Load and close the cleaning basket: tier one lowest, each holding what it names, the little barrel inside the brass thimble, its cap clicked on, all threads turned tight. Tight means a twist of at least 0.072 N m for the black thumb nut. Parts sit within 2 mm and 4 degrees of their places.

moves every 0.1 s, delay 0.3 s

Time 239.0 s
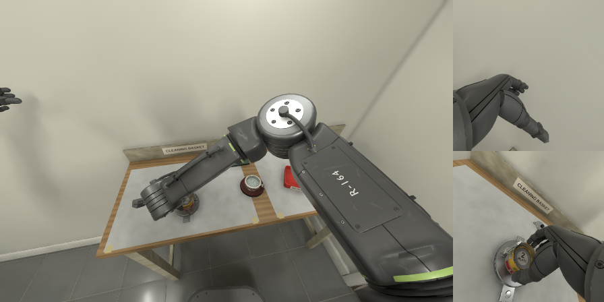C544 R466617316500600500507500600065t513501605i518579605m504578605r489575603l476577591e530538308 L373536337555522581583497444080t513510603i518411604m503410605r489410602l476412586e374564223

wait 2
R501491499
R501480499
R502463500501499501500e507474496
R505452500e512463494
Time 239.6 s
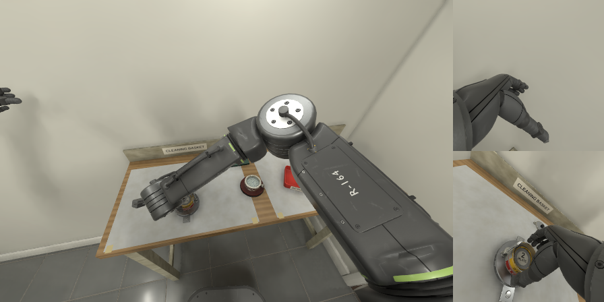C544 R466617316500600500507500600070t513498605i518581605m504581605r489581602l477579590e530538308 L373536337555522581583497444080t513510603i518411604m503410605r489410602l476412586e374564223

R519449504504497504500e530462497
R536455509508496507500e549469501
R553468515512494509500
R562479517515493509500
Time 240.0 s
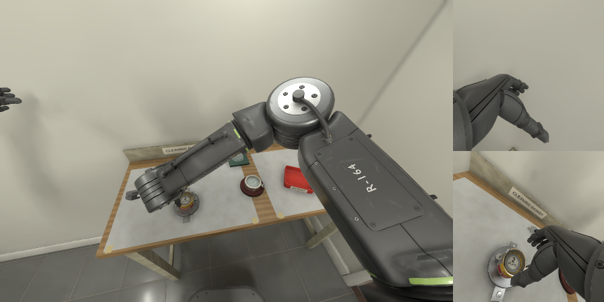C544 R466605317499600501506499600070t513498605i518581605m504581605r489581602l477579590e533531307 L373536337555522581583497444080t513510603i518411604m503410605r489410602l476412586e375564223

R566489518517493508500
R566494517519493507500e569496493
R566497517520493505500e566500489
R566499517521493502500e564504486
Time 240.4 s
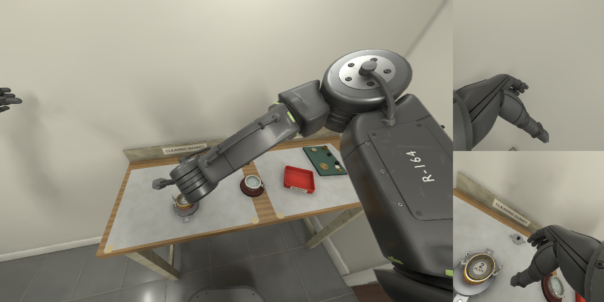C544 R483595322489598514500486599070t513498605i518581605m504581605r489581602l477579590e551522307 L373536337555522581583497444080t513510603i518411604m503410605r489410602l476412586e374564223

R566500517521493499500e563507482
R566501517520493496500
R565501517517494492500e567519472
R564500518513494490500e574528462
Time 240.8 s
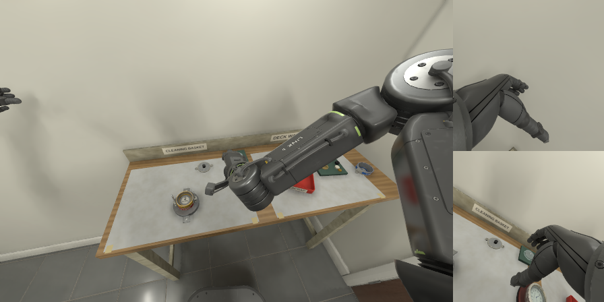C544 R504593329481592535493463593070t513498605i518581605m504581605r489581602l477579590e575522304 L373536337555522581583497444080t513510603i518411604m503410605r489410602l476412586e374564223

R564500519509495487500e574534453
R565500520506495486500e572535443
R566500520504495485500e562536438
R566500521503494485500e552535436
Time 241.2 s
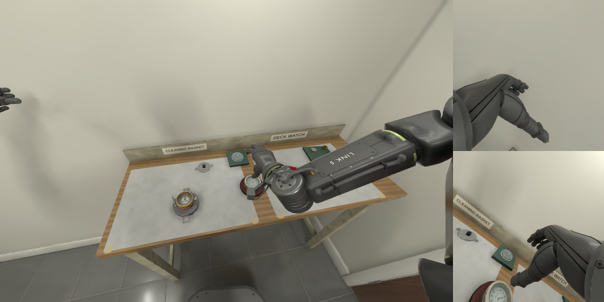C544 R525593336485585550482448583070t513498605i518581605m504581605r489581602l477579590e598527295 L373536337555522581583497444080t513510603i518411604m503410605r489410602l476412586e374564223

R566499521500494485500e539532440
R566499521497494485500e529525447
R565499522491494487500e520518457
R565501522487494489500e512511470
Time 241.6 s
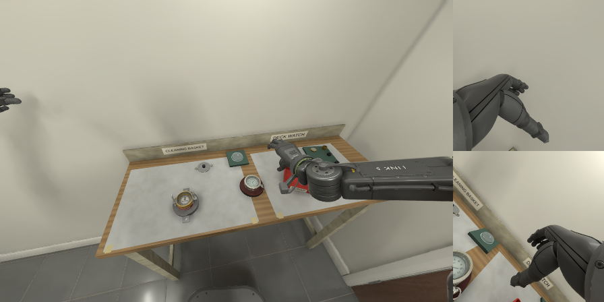C544 R547594343496584554468448579070t513498605i518581605m504581605r489581602l477579590e619539276 L373536337555522581583497444080t513510603i518411604m503410605r489410602l476412586e374564224

R565503522483493491500e506506482
R565504523481493494500e502502494
R564508522480492497500
R563512522479492499500
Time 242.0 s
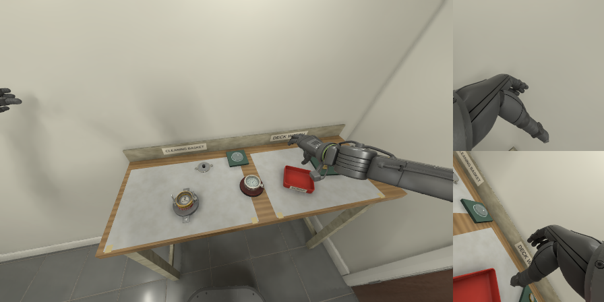C544 R569595351506590544456463582070t513498605i518581605m504581605r489581602l477579590e627546260 L373536337555522581583497444080t513510603i518411604m503410605r489410602l476412586e374564224

R561518521480492501500
R559523521481492503500
R552528519484493504500
R545529516487494504500
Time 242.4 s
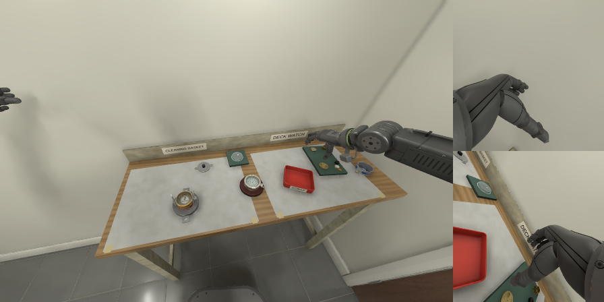C544 R591598358507597522447485584070t513498605i518581605m504581605r489581602l477579590e627546260 L373536337555522581583497444080t513510603i518411604m503410605r489410602l476412586e374564224

R533525511491496503500
R522518507494497502500
R511510503
hold
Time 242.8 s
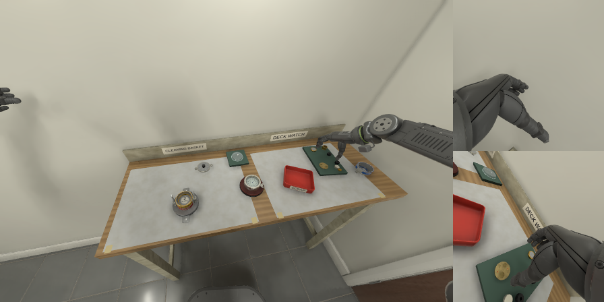C544 R608607363501600504441498581070t513498605i518581605m504581605r489581602l477579590e623547271 L373536337555522581583497445080t513510603i518411604m503410605r489410602l476412586e374564223

hold
hold
hold
hold
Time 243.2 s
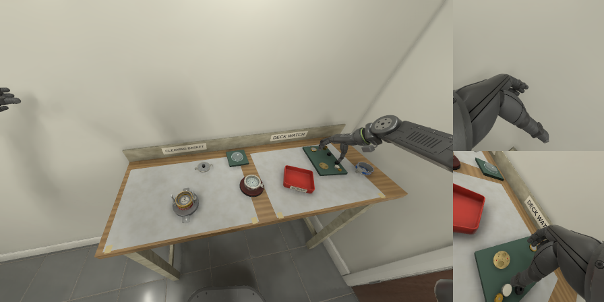C544 R612611365500600500439500580070t513498605i518581605m504581605r489581602l477579590e620550277 L373536337555522581583497444080t513510603i518411604m503410605r489410602l476412586e374564223

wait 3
R499499499m500499500
Rt500498500i499502500m500488498r500494500l500501500
Rt500495500i497505500m500467485r500472493l501485503
Rt500493499i496507499m501461469r502456474l505461493
Rt500494499i496506499m502470461r502461459l506453472
Rr502480462l503470460
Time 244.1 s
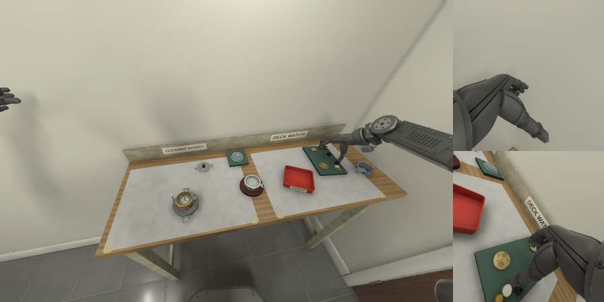C544 R612611365500600500440500580069t513497605i517582605m504574604r489578602l477579590e620549276 L373536337555522581583497444080t513510603i518411604m503410605r489410602l476412586e374564223

Rr501495477
Rm500499495l500501484
Rm500499498r500500497l501500497
R500501498t500505501i500495502l501500497
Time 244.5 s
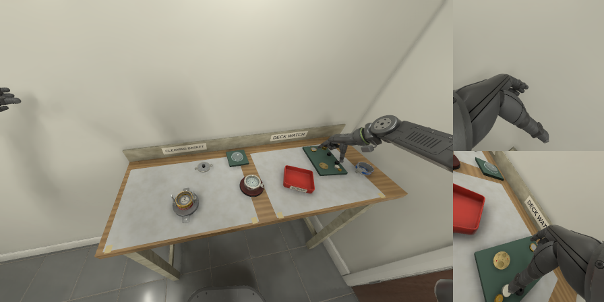C544 R612611365500600500440500580061t513490603i513589604m505537565r491534561l482531560e620549276 L373536337555522581583497444080t513510603i518411604m503410605r489410602l476412586e374564223

R499502497t500509500i500490499
R498504495t500511495i500489496
R498505494t500513489i500489491
R498505494t500511488i500490489
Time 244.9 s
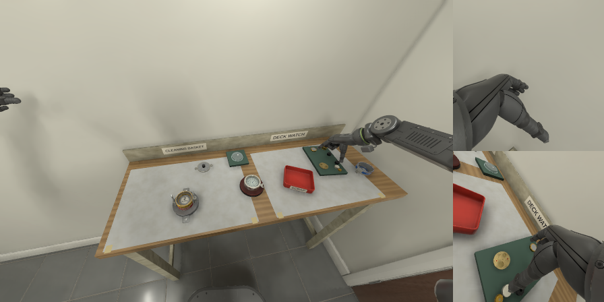C544 R612611365500600500440500580057t513492604i513587605m505536562r491534556l482533551e620549276 L373536337555522581583497444080t513510603i518411604m503410605r489410602l476412586e374564223

R498505494t500505499i500496499r500500499
R497505495t500499499i500500498
R497505495t500501497i500500498
R497505495t500504497i501496497m500500499l500500499
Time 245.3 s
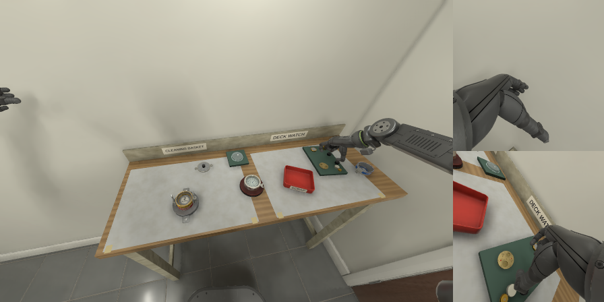C544 R611613363500600500440500580033t513508594i513571595m505536562r491534556l482533550e621550275 L373536337555522581583497444080t513510603i518411604m503410605r489410602l476412586e374564223

R498505495t500498499i500501499m499500500
R498505495t500501498i500499497l500500501
R498505495t500502498i500499499l501500500
R498505495t500500498i500501499m500500501r500500501l500500501
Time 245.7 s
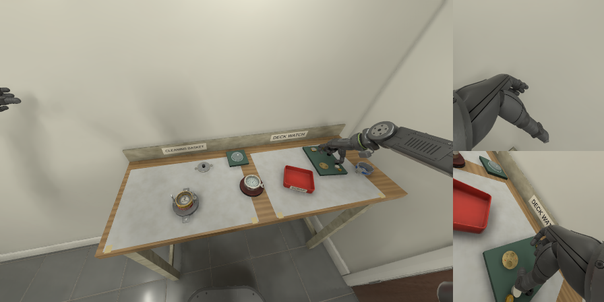C544 R610615362500600500440500580031t513510593i513570594m505536562r491534555l482533550e621550274 L373536337555522581583497444080t513510603i518411604m503410605r489410602l476412586e374564223

R498505495t500501500i500499500m501500500
R498505495t500504500i500495499m501500499r500500499l500500499
R498505496t500501500i500499500m501500500r500501500l501500500
R498506496t500503499i500497499m500500499r500500499l500500499
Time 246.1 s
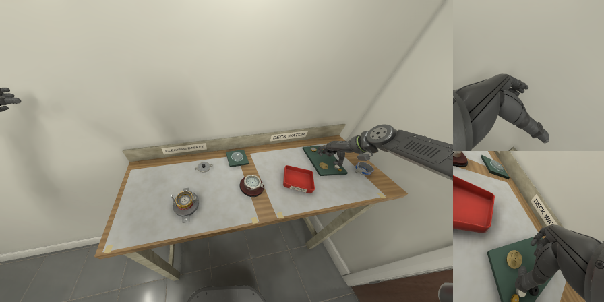C544 R609617361500600500440500580031t513510591i513570593m505536562r491534555l482533550e622551273 L373536337555522581583497444080t513510603i518411604m503410605r489410602l476412586e374564223

R499506496t500498499i500502499m500500501r500500501l500500501
R499506496
R499506497
R499507498
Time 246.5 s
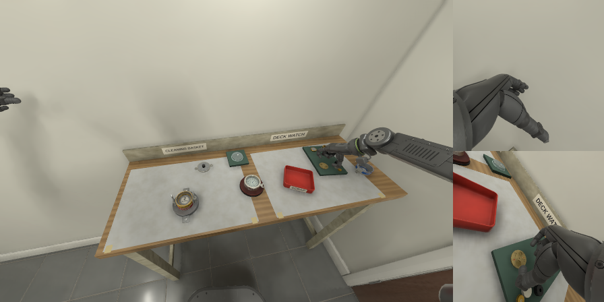C544 R609619360500600500440500580027t513512591i513567592m506536562r492534555l482533550e622551272 L373536337555522581583497444080t513510603i518411604m503410605r489410602l476412586e374564224

R500507499e499499503
R500507499
R500506499
R500506499
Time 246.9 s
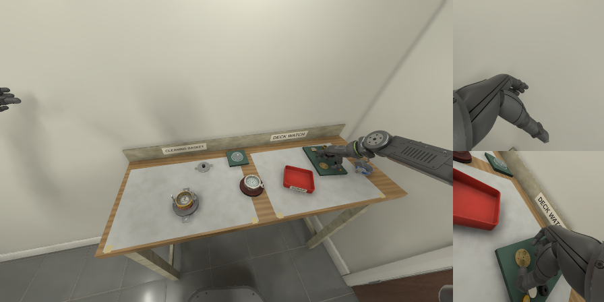C544 R608621359500600500440500580030t513510591i513569591m506536563r492534556l482533551e622552272 L373536337555522581583497444080t513510603i518411604m503410605r489410602l476412586e374564224

R500507499
R500507499
R500507499
hold
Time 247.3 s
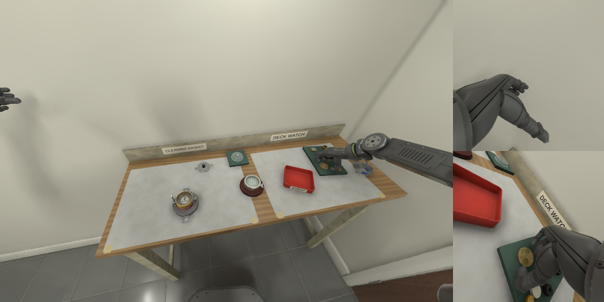C544 R608624359500600500440500580030t513510591i513569591m506536563r492534556l482533551e622552273 L373536337555522581583497444080t513510603i518411604m503410605r489410602l476412586e374564223

hold
R500499499
Rt500499500i500501500
hold
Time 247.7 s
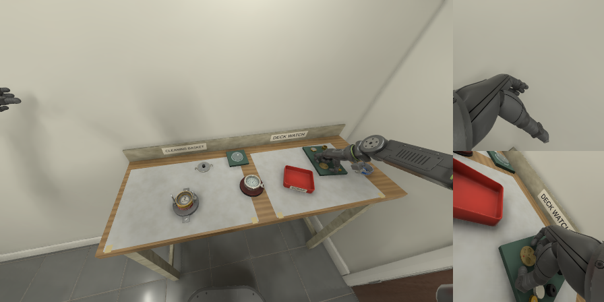C544 R608625359500600500440500580030t513510591i513569591m506536563r492534556l482533551e622553274 L373536337555522581583497444080t513510603i518411604m503410605r489410602l476412586e374564224

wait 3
Rt500506500i500495501
R501500500t501511500i501489501
Rt501512499i501488500
Rt501510500i501489500
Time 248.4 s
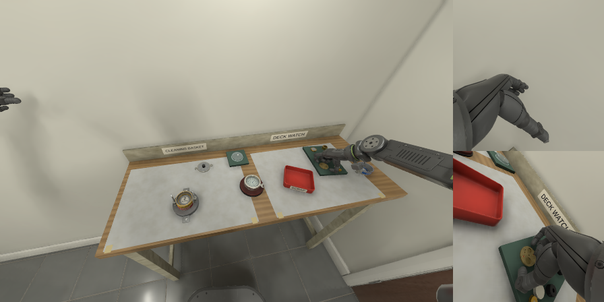C544 R608625359500600500440500580031t513509591i513569591m506536563r492534556l482533551e622553273 L373536337555522581583497444080t513510603i518411604m503410605r489410602l476412586e374564224

Rt500502500i500499499
Rt500499499i501496498m500500499r500500499l500500499
Rm500500498r500500498l500500498
Rt500502498i501493498
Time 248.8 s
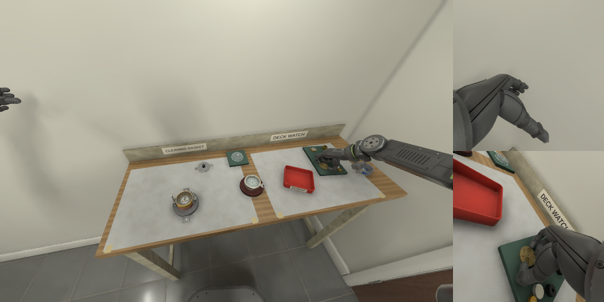C544 R608625359500600500440500580018t514518591i514561592m506536563r492534556l482533551e622553274 L373536337555522581583497444080t513510603i518411604m503410605r489410602l476412586e374564224

Ri501495499m500500498r500500498l501500498
Rt500504499m500500498r500501498
Rt500504499i501494499
R500500499t500505499i501493498m500500498r500501498l500501499
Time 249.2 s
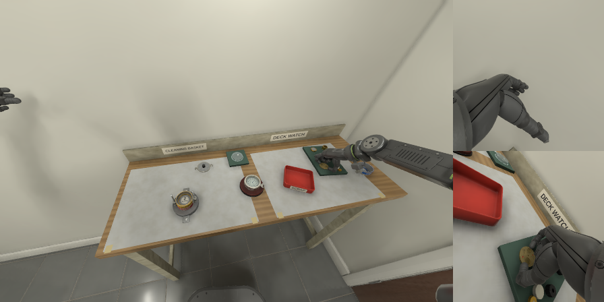C544 R608625359500600500440500580019t514516590i514560591m506536561r492534554l482533549e622553274 L373536337555522581583497444080t513510603i518411604m503410605r489410602l476412586e374564223

Ri501492498l500501499
hold
R500499499t500507498i501491497m500500499r500500499l500500499
R500491499
R500481498501500500500t500508497i501490496m500501498r500500498l500500498
R497463498504500499500t501509497i502489496
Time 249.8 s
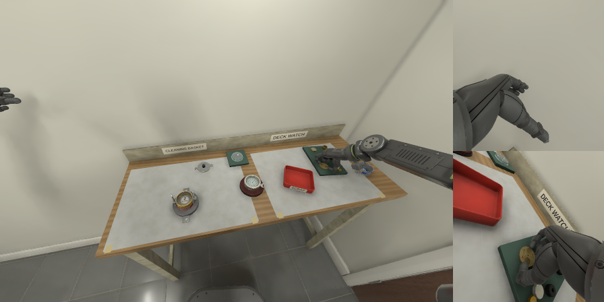C544 R608625359500600500440500580019t514517591i514560592m506536558r492535552l482534547e622553274 L373536337555522581583497444080t513510603i518411604m503410605r489410602l476412586e374564224

R492451495507499497500t500506498i501492498m500500497r500500498
R479445491511497496500m500500498r500501498l500501498
R466448487515496495500t500507498i501491497m500500498
R453458483517496494500t501509497i502490496m500501498r500501498
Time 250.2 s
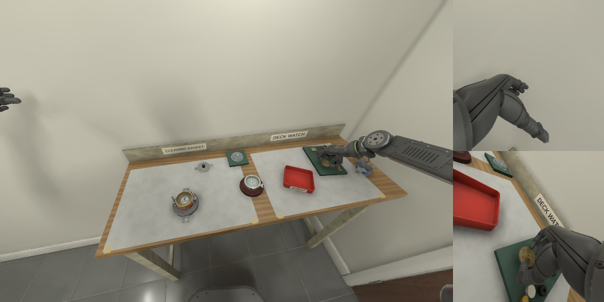C544 R608618359501600502440499580019t514517591i514560592m506537556r492535550l482534545e623551271 L373536337555522581583497444080t513510603i518411604m503410605r489410602l476412586e374564223

R444468481519496495500t501510496i502488495
R438479479520495496500t501512496i502487494l500500499
R435487478521494498500t501513495i503485493
R433494477520493499500t501515494i503484492
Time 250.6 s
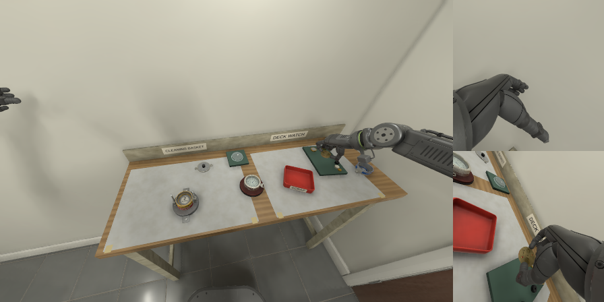C544 R597602355507598519436490576019t514517591i514560592m506538554r492536548l482535543e627548261 L373536337555522581583497444080t513510603i518411604m503410605r489410602l476412586e374564224

R433498476519492501500e499502500
R432499477516492504500
R433500478513492505500
R434500479508492507500
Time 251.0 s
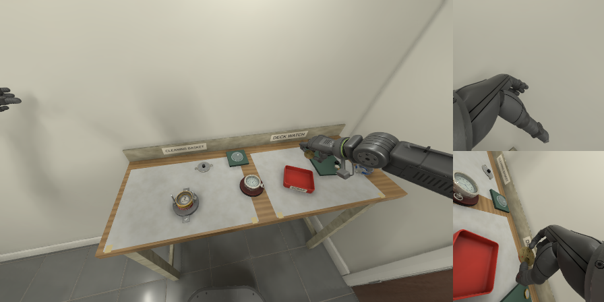C544 R576597349509591541431476568019t514517591i514560592m506538553r492536547l481535543e629550255 L373536337555522581583497444080t513510603i518411604m503410605r489410602l476412586e374564224

R435499480504492507500
R435499480501491507500
R435499480499491507500e482503540
R435499480498491507500e479502544
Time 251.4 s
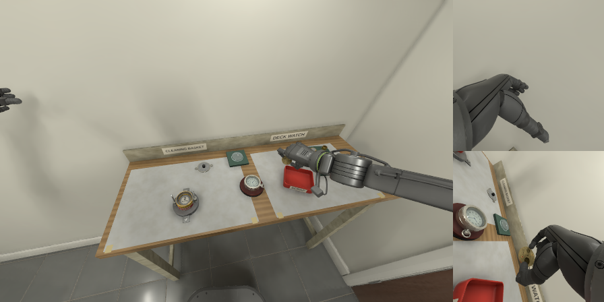C544 R553597343500584554427463558019t514517591i514560592m506538553r492536547l481535543e628551260 L373536337555522581583497445080t513510603i518411604m503410605r489410602l476412586e374564224

R435499480497491507500e474501547
R435499481493492505500
R435499481489492503500
R435498481485493501500
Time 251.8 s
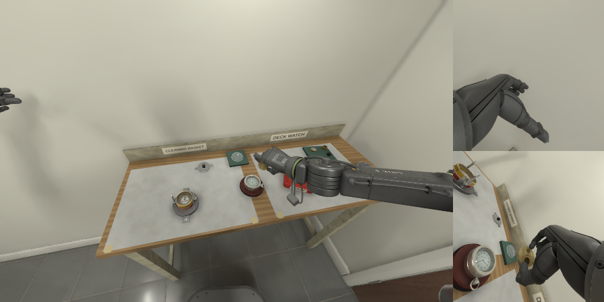C544 R531597336488584552425458551019t514517591i514560592m506538553r492536547l481535543e622551272 L373536337555522581583497445080t513510603i518411604m503410605r489410602l476412586e374564224

R435498481483493499500e445479551
R434498482481493496500e439474548
R434499482481493493500e430472544
R434502482482494492500e426472537
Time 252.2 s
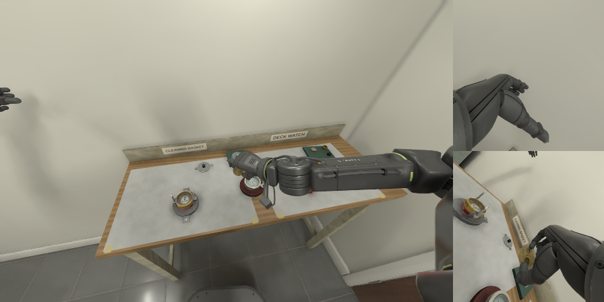C544 R508597330482590540422462549019t514517591i514560592m506538553r492536547l481535543e610550289 L373536337555522581583497445080t513510603i518411604m503410605r489410602l476412586e374564224

R435503482483495491500e424475530
R442507484486496491500e429483522
R450509486489497492500e438491515
R460515488491497493500
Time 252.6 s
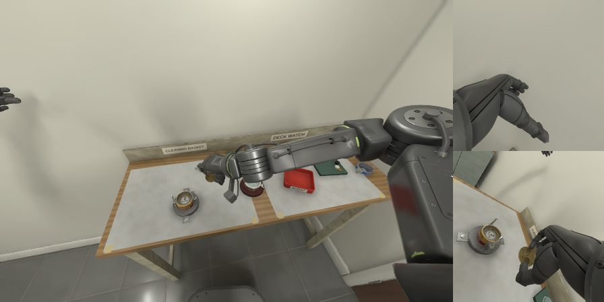C544 R486598323487597518416479550019t514517591i514560592m506538553r492536547l481535543e588541304 L373536337555522581583497445080t513510603i518411604m503410605r489410602l476412586e374564223

R468520490493498495500
R479527493495498496500
R488531496497499497500
R496530498
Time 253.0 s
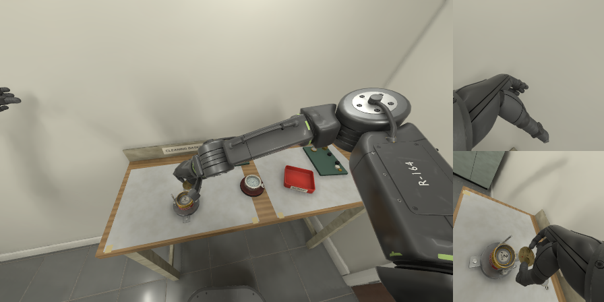C544 R470602318496600504413495549019t514517591i514560592m506538553r492536547l481535543e567537311 L373536337555522581583497445080t513510603i518411604m503410605r489410602l476412586e374564223

R499524499t499510497i502488495
R501515499t499506498i501492497m500500499r500501499
hold
hold
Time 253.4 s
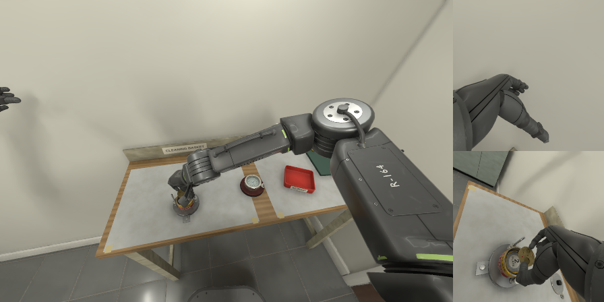C544 R466611317500600500412500548019t514517591i514560592m506538553r492536547l481535543e558542312 L373536337555522581583497445080t513510603i518411604m503410605r489410602l476412586e374564223

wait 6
R502499499
hold
hold
hold
R500500497
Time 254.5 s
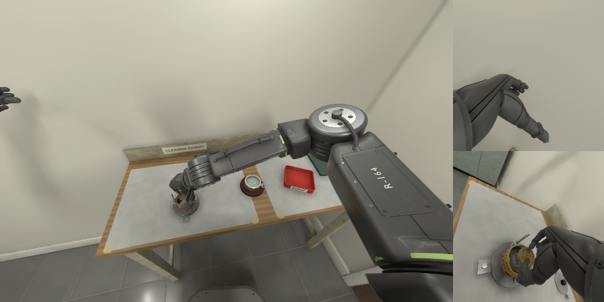C544 R466614317500600500412500548019t513517591i514560592m506538552r492536546l481535542e557545313 L373536337555522581583497444080t513510603i518411604m503410605r489410602l476412586e374564223

R500501496500499500500
R500504496
R500505497e495500500
R500506498e495501500
R500506498
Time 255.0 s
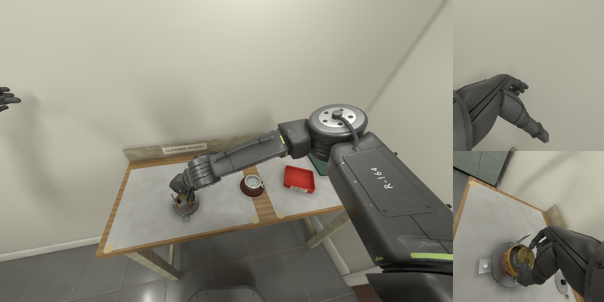C544 R466614317500600500412500547019t513517591i514560592m506538552r492536546l481535542e557545313 L373536337555522581583497444080t513510603i518411604m503410605r489410602l476412586e374564223

hold
hold
hold
hold
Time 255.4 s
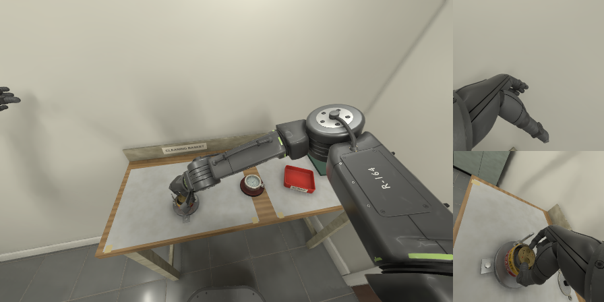C544 R465616316500600500412500547019t513517591i514560592m506538552r492536546l481535542e557545313 L373536337555522581583497444080t513510603i518411604m503410605r489410602l476412586e374564224

Rt501503499i501496499
Rt500501500i500499500
Rt500499500i500501500
Rt499498500i499502500
Rt499495500i499506500m500499502r500499501l500500501
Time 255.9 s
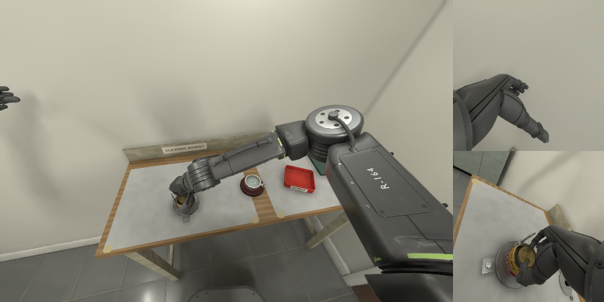C544 R465617316500600500412500547019t513517591i514560592m506538552r492536546l481535542e556546313 L373535337555522581583497444080t513510603i518411604m503410605r489410602l476412586e374564224

Rt499493500i499508499m500499505r500498505l501498504
Rt498495500m500500506r500499504l500499503
Rt500498499m500501506r500499506l501499505
Rm500500505
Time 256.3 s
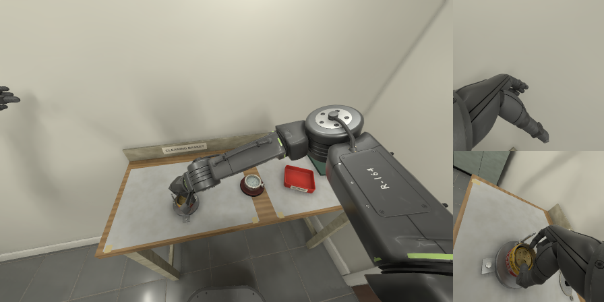C544 R465617316500600500412500547024t513514591i513563592m506537553r492536547l481535543e556546313 L373536337555522581583497444080t513510603i518411604m503410605r489410602l476412586e374564224

Rm500499504r500499504l501499503
Rl500499502
hold
Rr500500501l500500501
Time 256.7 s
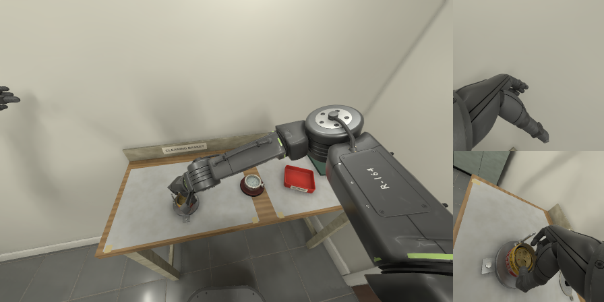C544 R465617316500600500412500547029t512511591i513568591m506537560r492534553l482533548e556546313 L373536337555522581583497444080t513510603i518411604m503410605r489410602l476412586e374564224

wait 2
R501498499
R501492499
R502483499
R501472499
R501463500
R500463507
